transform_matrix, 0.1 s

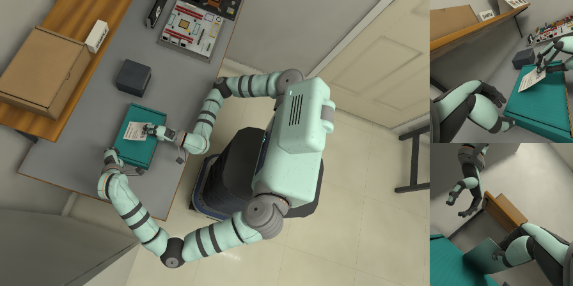R 525 45 951, 83 3 -56, 56 -3 83, 0, tips 13 35 104, 18 41 105, 3 42 105. L 571 172 965, -11 -25 -96, -79 61 -7, 30, tips 13 -18 104, 18 -60 105, 4 -61 105. Base. Camera 354 352 1961, -8 -33 -94, -94 -28 19
right matrix: -0.008 0.562 0.827 0.525 0.999 -0.031 0.031 0.045 0.044 0.827 -0.561 0.951; gripper: 0.000; thumb: 0.013 0.035 0.104; index: 0.018 0.041 0.105; middle: 0.003 0.042 0.105
left matrix: -0.599 -0.793 -0.109 0.571 -0.756 0.605 -0.249 0.172 0.263 -0.067 -0.962 0.965; gripper: 0.030; thumb: 0.013 -0.018 0.104; index: 0.018 -0.060 0.105; middle: 0.004 -0.061 0.105
base: 0.000 0.000 0.000

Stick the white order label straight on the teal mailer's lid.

right matrix: 0.000 0.560 0.829 0.523 0.999 -0.045 0.030 0.045 0.054 0.828 -0.559 0.949; thumb: 0.018 0.067 0.084; index: 0.015 0.016 0.090; middle: 0.004 0.031 0.098
left matrix: -0.592 -0.798 -0.108 0.571 -0.761 0.598 -0.251 0.147 0.265 -0.067 -0.962 0.956; gripper: 0.031; index: 0.018 -0.061 0.106
